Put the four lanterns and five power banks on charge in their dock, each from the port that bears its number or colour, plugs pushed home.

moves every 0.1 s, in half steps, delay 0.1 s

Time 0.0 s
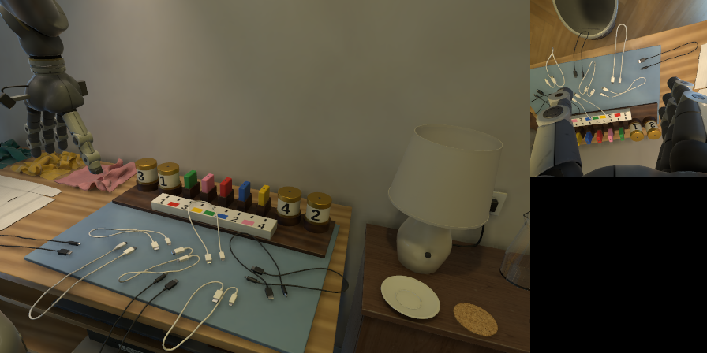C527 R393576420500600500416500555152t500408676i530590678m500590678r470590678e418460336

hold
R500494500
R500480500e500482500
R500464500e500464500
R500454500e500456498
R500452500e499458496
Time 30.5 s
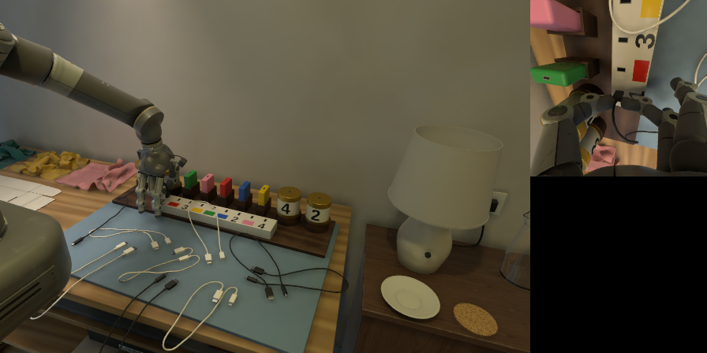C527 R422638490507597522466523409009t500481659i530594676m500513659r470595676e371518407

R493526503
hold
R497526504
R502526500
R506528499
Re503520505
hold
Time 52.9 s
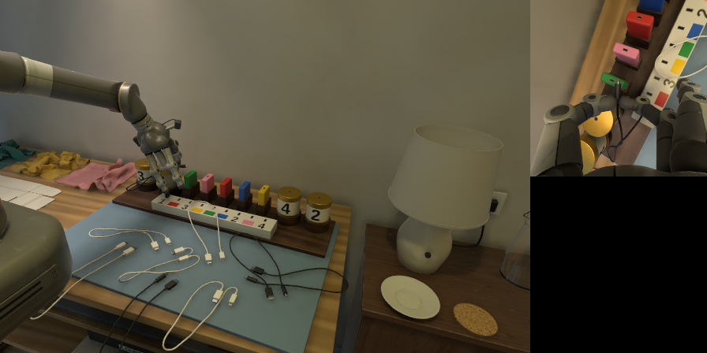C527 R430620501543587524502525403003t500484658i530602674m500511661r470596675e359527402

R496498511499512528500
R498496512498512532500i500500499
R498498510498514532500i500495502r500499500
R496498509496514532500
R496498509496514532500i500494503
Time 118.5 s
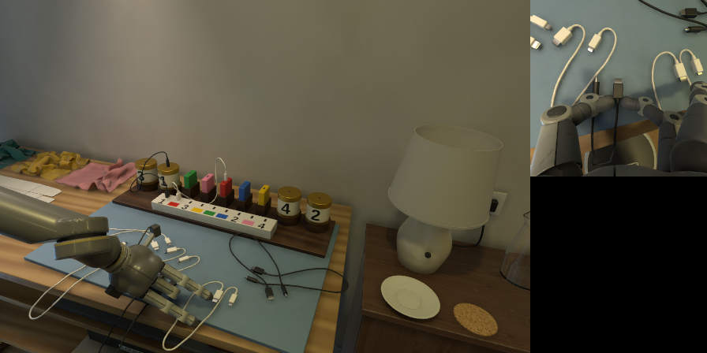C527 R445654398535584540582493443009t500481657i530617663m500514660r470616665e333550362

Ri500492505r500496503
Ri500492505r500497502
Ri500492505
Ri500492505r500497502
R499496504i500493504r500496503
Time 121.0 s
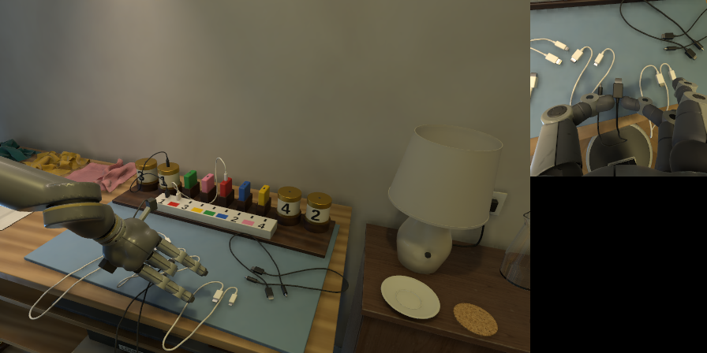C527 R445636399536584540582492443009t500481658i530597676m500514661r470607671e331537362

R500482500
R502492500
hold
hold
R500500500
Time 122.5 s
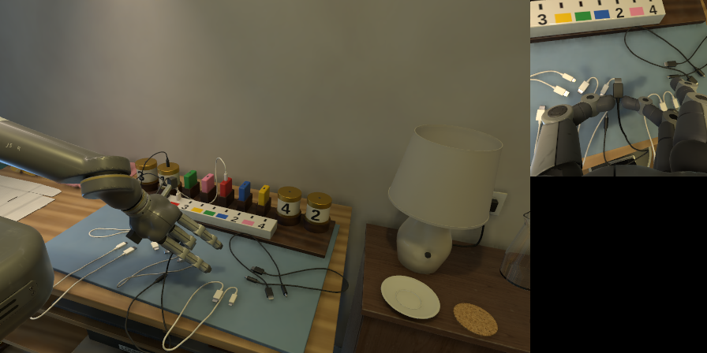C527 R453633419536584540582492443009t500482658i530594676m500514662r470603674e337533379

B513500500
hold
hold
B501500500
hold
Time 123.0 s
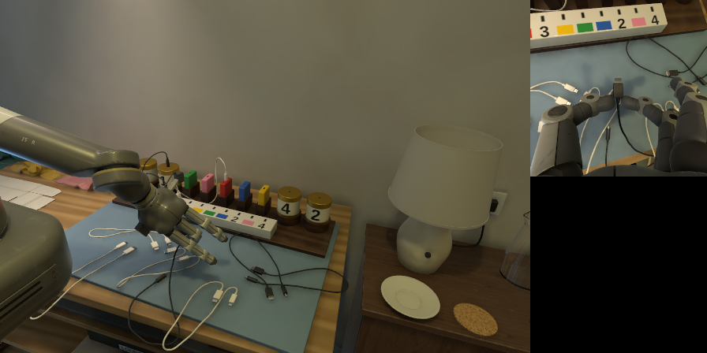C527 R454632423536584540582493443009t500482658i530594676m500514662r470603674e340533386

R501494504500502502500
R499474504501504504500
R499454508502508511500
R499438516503514517500
R500428524502520523500
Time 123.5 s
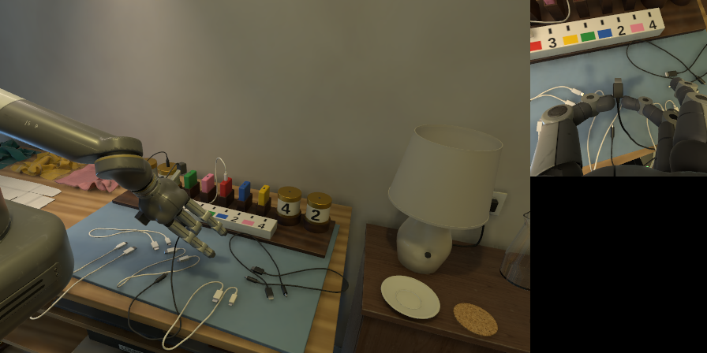C527 R454625425533586539579498439009t500482658i530594676m500514662r470603674e342526388

R499426530502522525500
R499434540504524525500
R497446550501526527500
R496460554499524526500
R496472558500524524500e549454509
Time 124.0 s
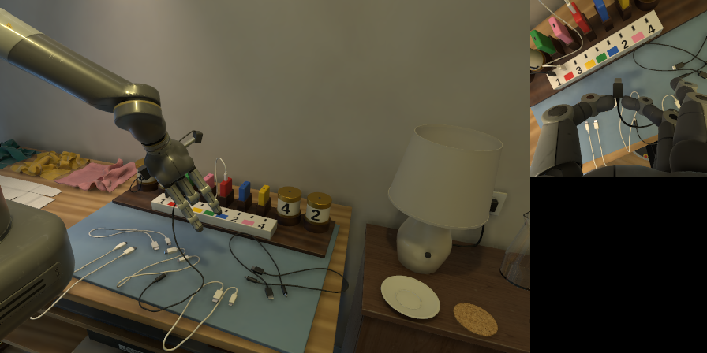C527 R453608436520591535561517423009t500482658i530594676m500514662r470603674e356495391

R493480560500526524500e547468512
R493486560499526526500e547478519
R493492560499524526500
R493496560498524524500
R493494560496526524500t500509495m500485491
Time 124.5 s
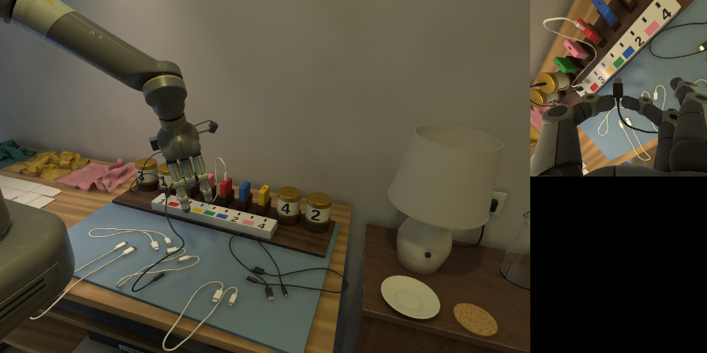C527 R451604452505595531536527411009t500482658i530594676m500514662r470603674e369487395

R493494560496526524500
R495494560496526524500
R495496560496526524500
R493496562494526523500
R492494566494526523500
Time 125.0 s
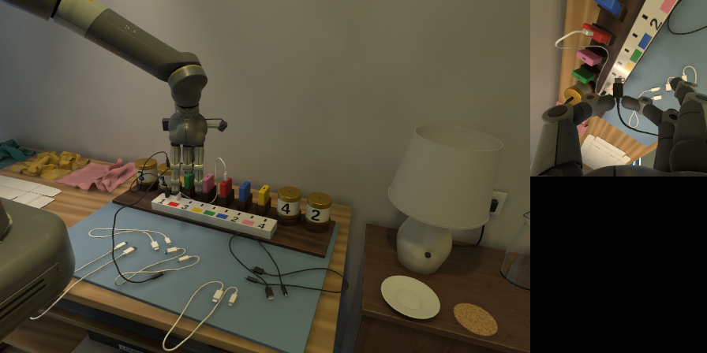C527 R449603469491596526505527404009t500482658i530594676m500514662r470603674e383487401

R492494568492526523500
R493496572492526523500
R492508578492526523500e559544531
R491524582490526523500e563560534
R491548574491522519500
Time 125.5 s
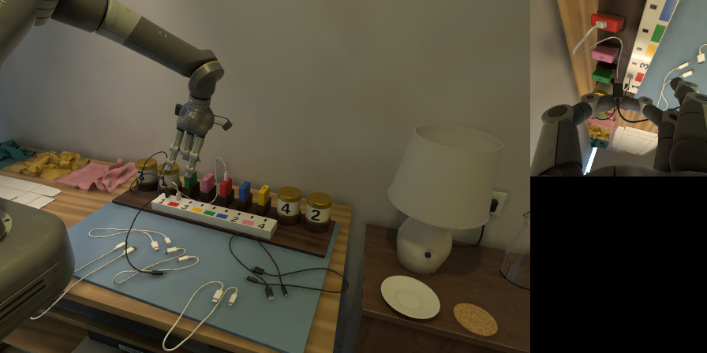C527 R446603490477595521476515404009t500482658i530594676m500514662r470603674e398495409

R494574556496516513500
R496580534499510508500
R498560514
R500538502
R501522496
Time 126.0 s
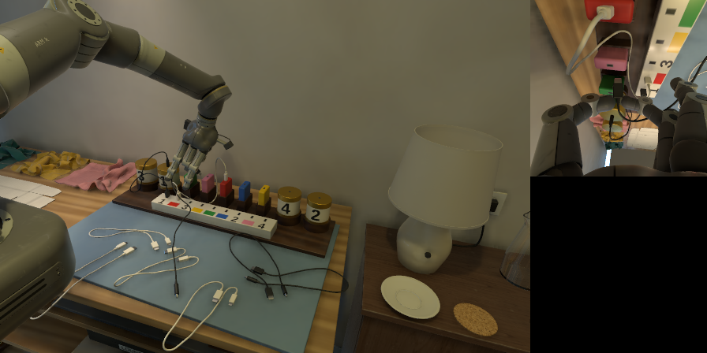C527 R444620500471594519465508407009t500482658i530594676m500514662r470603674e410513416

R507514495
R513512496
R515508495
R518502493
R516498493
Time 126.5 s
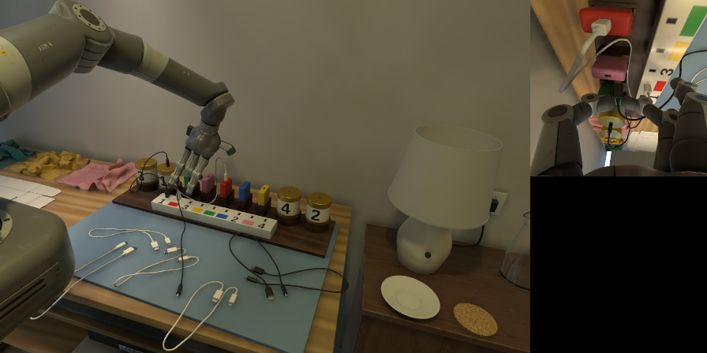C527 R447624499471594520465509407009t500482658i530594676m500514662r470603674e412515416

R513498494
R509498497
hold
R497498493
R487494483502500498500
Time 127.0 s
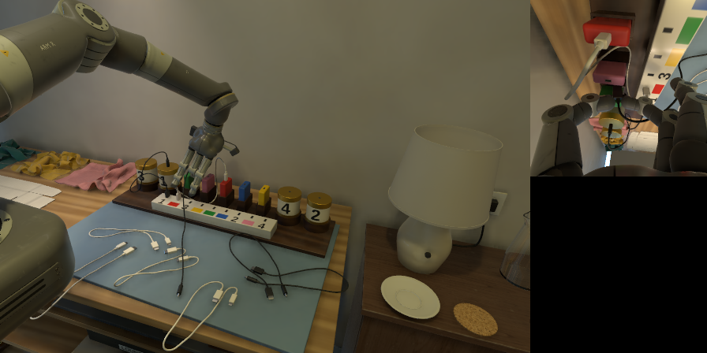C527 R449623498471594520465509407009t500482658i530594676m500514662r470603674e413515416

R477492469504500499500
R468494452507500497500
R466500441511500496500e434454482
R466506439511500496500
R472518450507500495500
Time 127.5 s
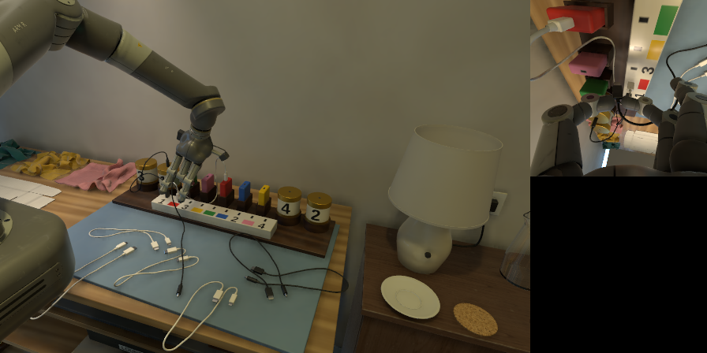C527 R442622486473592527465517408009t500482658i530594676m500514662r470603674e401505413

R485534473505500497500
R496542491m500483490
R500536500
R500522502
R500508500
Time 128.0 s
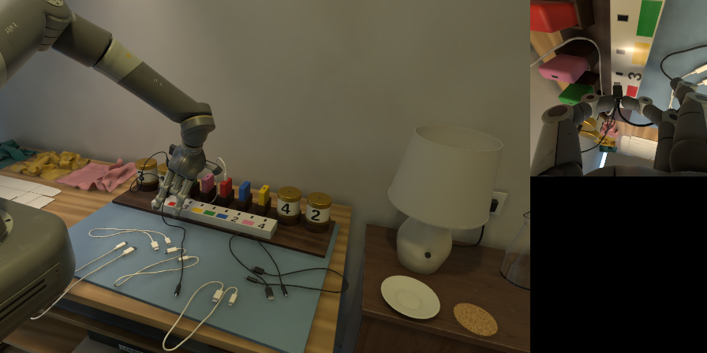C527 R439631482475592530465520408009t500482658i530594676m500514662r470603674e396505412

hold
hold
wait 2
Rt500514492i500502500m500477485r500506496
Rt500515491i500501500m500475483r500505497
hold
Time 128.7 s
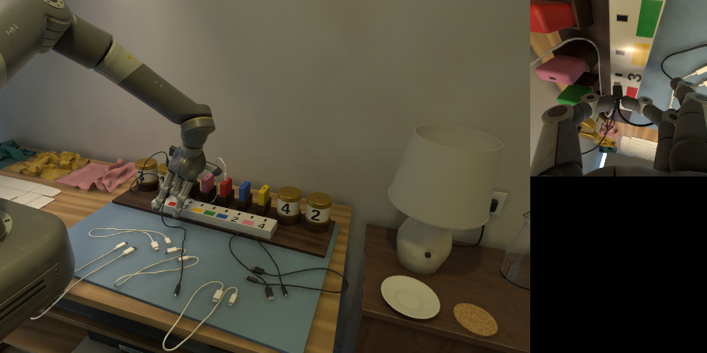C527 R439631481475592530466520408009t500482658i530595676m500514662r470603673e396506413

Rm500474483
hold
hold
hold
hold
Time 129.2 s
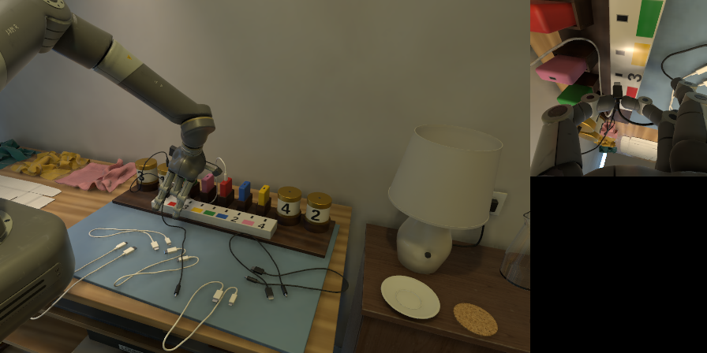C527 R439631481475592530466520408009t500482658i530595676m500514662r470608671e396506413

R509506497501498504500
R515510497503496509500
R519510497504498511500
R516508499504498511500
R506506499503498507500
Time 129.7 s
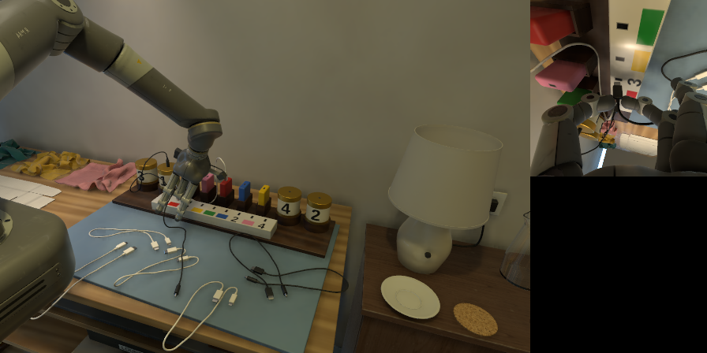C527 R442633481470590531466520408009t500482658i530595676m500514662r470608671e402508414

R498506500
hold
hold
hold
R500502500
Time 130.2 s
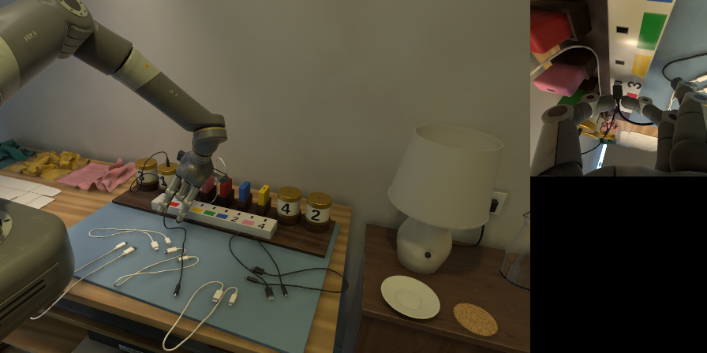C527 R442634481467589532466520408009t500482658i530595676m500514662r470608671e405509414

R498504502
R498504502
R498504500
R498504498
R498504498498500498500
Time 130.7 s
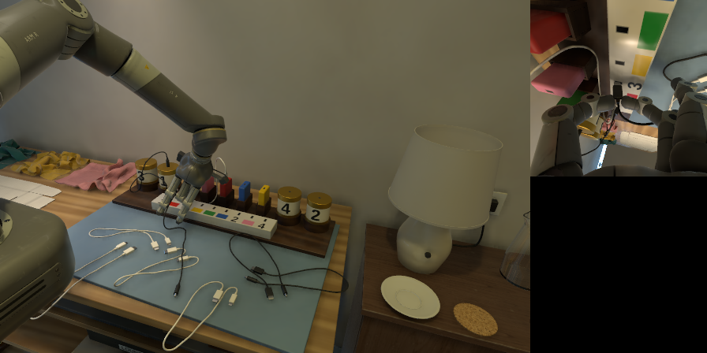C527 R442635481467589532466520408009t500482658i530595676m500514662r470608671e405509414

R498504498494502487500
R498506498490506476500
R498506500487508469500
R502506500488508465500
R504506503486508465500e411536486
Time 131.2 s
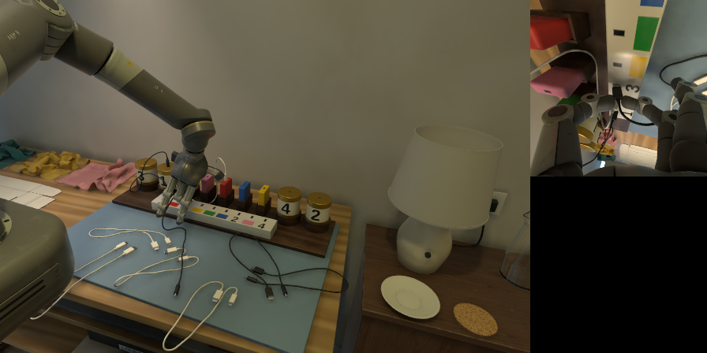C527 R442636481482595527466520408009t500482658i530595676m500514662r470608671e394510413

R504506503488508467500
R499506506494504479500
R499506506497502491500
R501506506
hold
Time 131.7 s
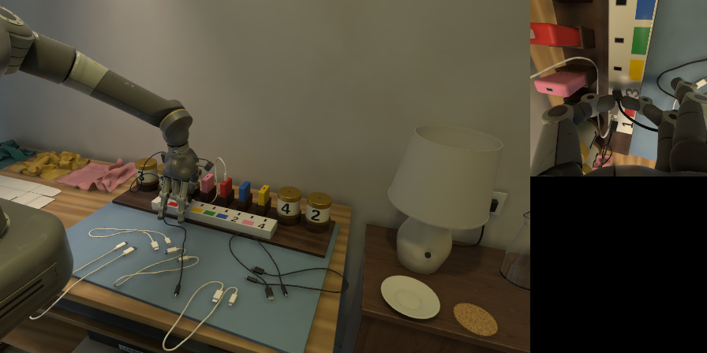C527 R442636481504598520466520408009t500482658i530595676m500514662r470608671e378516410

R501506504500500498500
hold
R501508504t500518489m500470479
R501512504t500523485m500464472
R501516504t500524484m500463471
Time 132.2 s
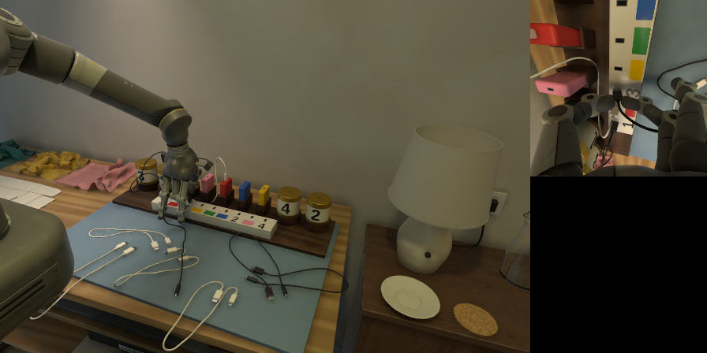C527 R442636481505598520466520408009t500482658i530595676m500514661r470608671e378517410

R501522504
R501526504502500500500
R503530507
R503532509500500500500
R503530515
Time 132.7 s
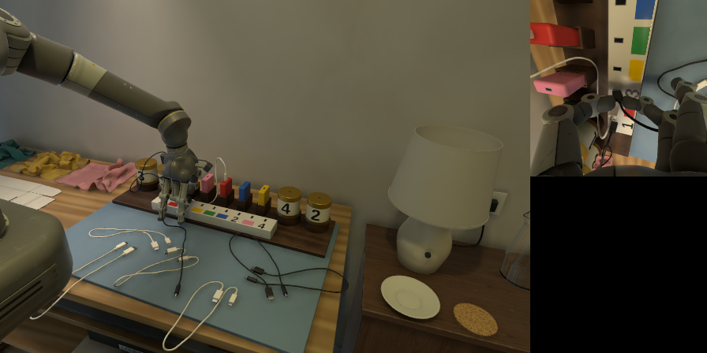C527 R442637480505598521466522408009t500484656i530595676m500517662r470608671e378517410

R505528517t500520489
R503530519t500518491m500462474
R501530518t500516492i500502499m500464477r500501499
Rt500513494i500504498m500467480r500502498
R503530515t500511496i500505498m500470484r500504497
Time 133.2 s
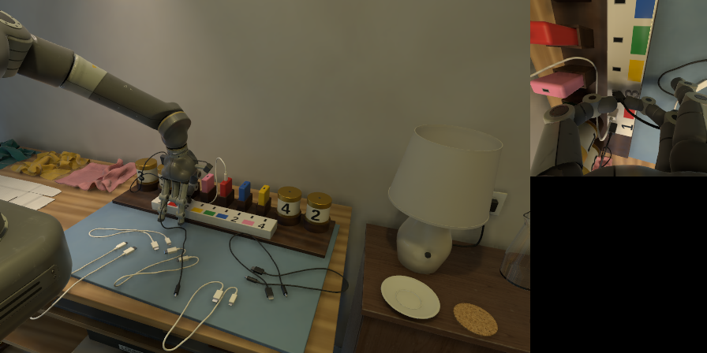C527 R442638481505598520466521408010t500486654i530595676m500519661r470607671e378518410

R508530514t500509497i500506497m500473487r500507495
R512530512t500507499i500507496m500476490r500509494
R512530512t500504501i500508496m500480493r500508494
Rt500502502i500508495m500483496r500508494
Rt500501502i500508495m500487498r500507495
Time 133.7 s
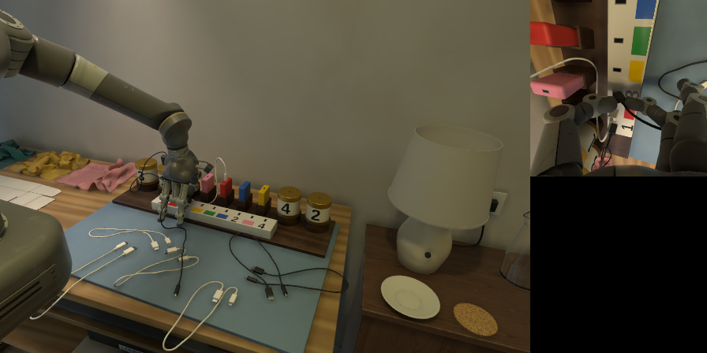C527 R443638481505598521466521408011t500486655i530605671m500520659r470611668e378518411

Ri500507495r500508494
Rt500502500i500506496r500505496
R508518514t500501500i500506496m500491500r500505496
R506512513t500496501i500508494m500497502r500505495
R503504515t500494501i500509493m500502503r500506494
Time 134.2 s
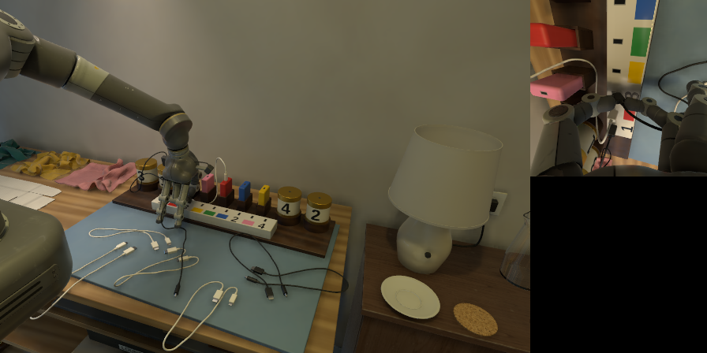C527 R443639480505598520466521408012t500483657i530615665m500519658r470618663e379518411

R503498515t500493501i500507494m500503503r500505496
R515492509r500503497
R527486499m500499502r500505496
R532478493t500499500
R530470489m500498500
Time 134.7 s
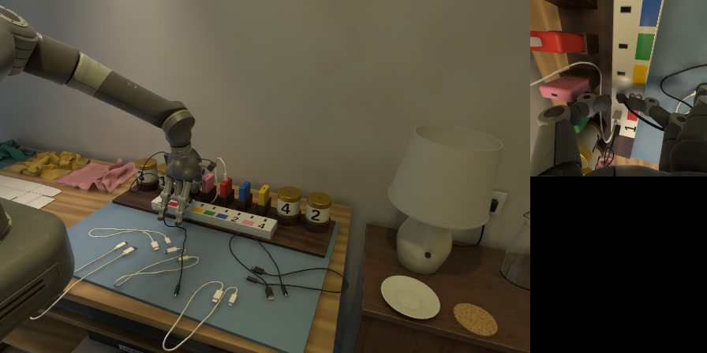C527 R446636481505598521466521408023t500477658i530624657m500523660r470623659e380516411

R518468491
R507474497
R502486498
hold
hold
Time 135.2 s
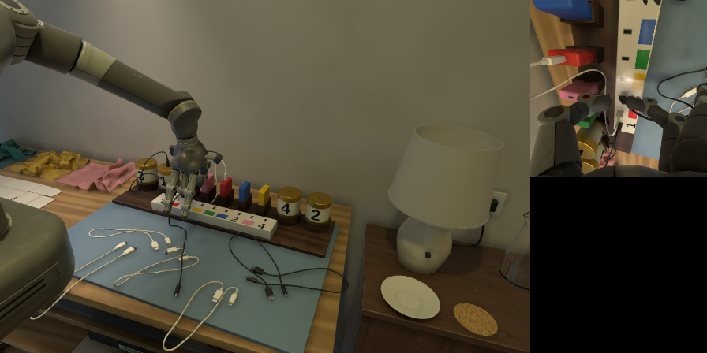C527 R450629480505598521466522408022t500476658i530624657m500521661r470625657e381511410

hold
hold
hold
hold
R495512495510498500500t500498500m500502499
R490526490520498502500
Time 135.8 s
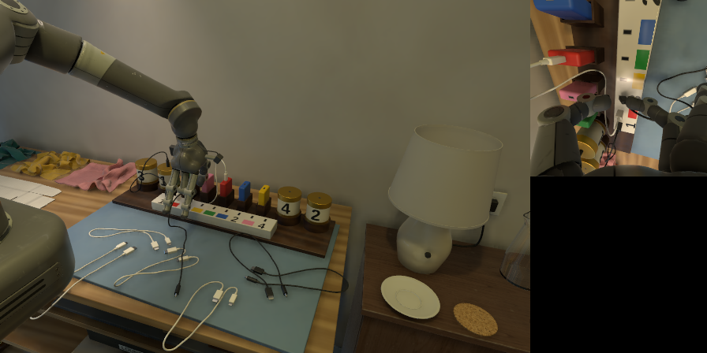C527 R450630480505597522466523409022t500476658i530624657m500521661r470625657e381511410

R486530487526496503500e489494494
R486526487524496500500e489498496
R485520493516498501500
R482510501
R483506505
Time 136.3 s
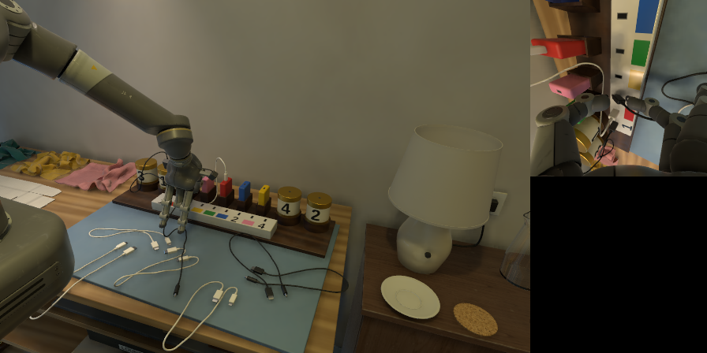C527 R446636478503592540468539414025t500474658i530624657m500523660r470625657e379510409

R482502507
hold
hold
hold
hold
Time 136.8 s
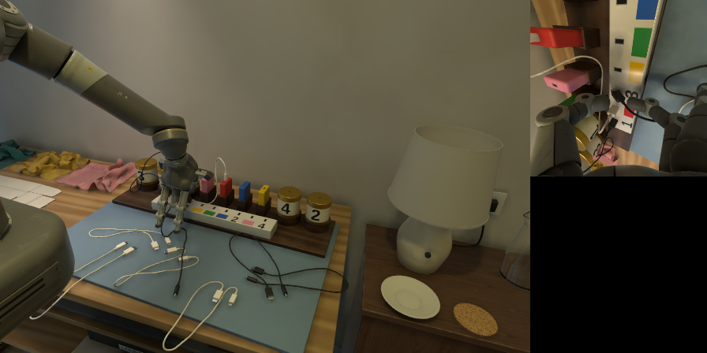C527 R443637479503592540468539413025t500474658i530624657m500523660r470625657e377510409

hold
R494504499510498500500
R490508498516498501500
R494508497510498500500
R498506500
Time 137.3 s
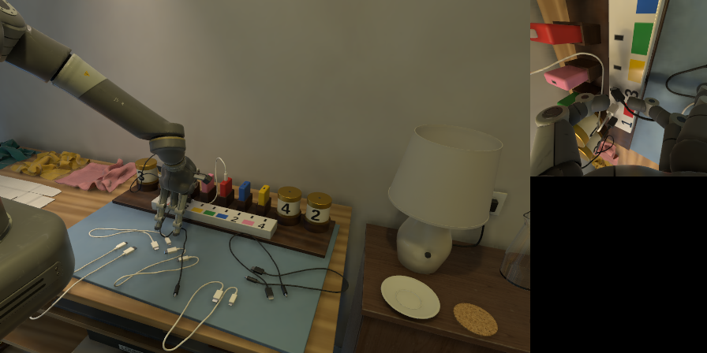C527 R441638479502589546469545416025t500474658i530624657m500523660r470625657e377511408

R501506504502500500500
R501504506
R502502502
hold
R500500500
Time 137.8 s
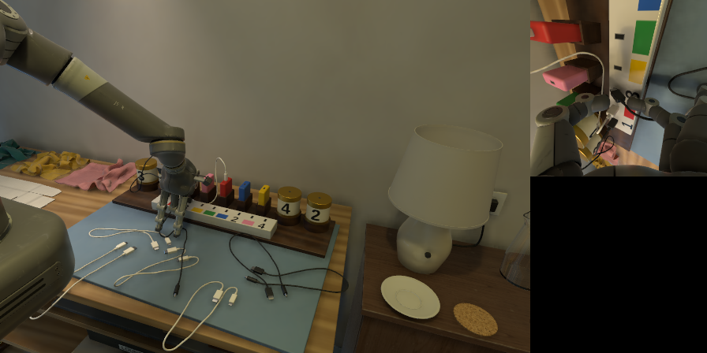C527 R442639480502588547469546417025t500474658i530624657m500523660r470625657e377512409

hold
Rt500505500m500496500
Rt500503499i500499501m500498499r500499501
Rt500505498i500495504m500494497r500496504
Rt500500499i500501500m500499500r500499500
Rt500503499i500498502m500495499r500498501
Rt500501501i500503498m500500502r500503498
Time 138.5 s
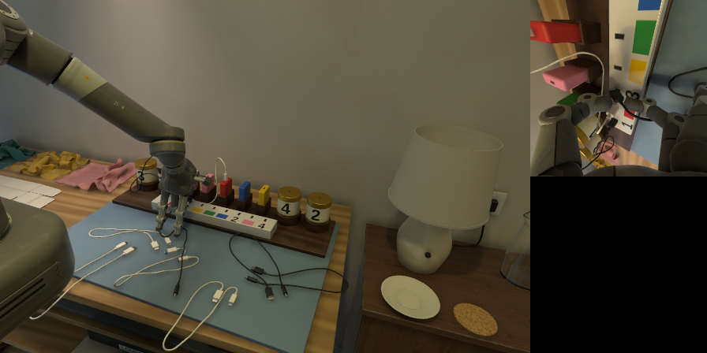C527 R442639480502588547469546417018t500478657i530623659m500519658r470621660e377512409

Rt500501500i500500501m500497500r500504497
Rt500500501i500502498m500501502r500506495
Rm500501501
hold
Ri500504497
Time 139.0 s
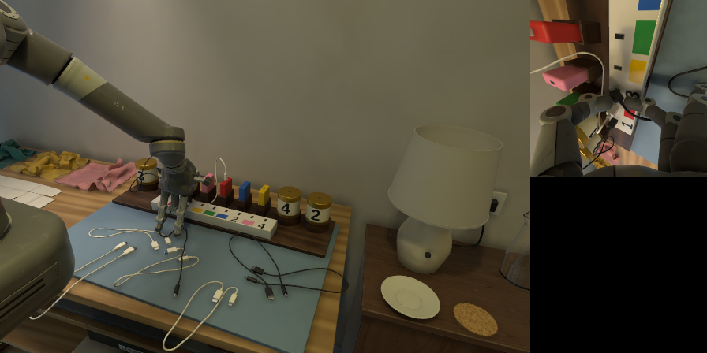C527 R442639480502588547469546417016t500479658i530622659m500518660r470624657e377512409

R502498500
Ri500502498
R502496500
hold
hold
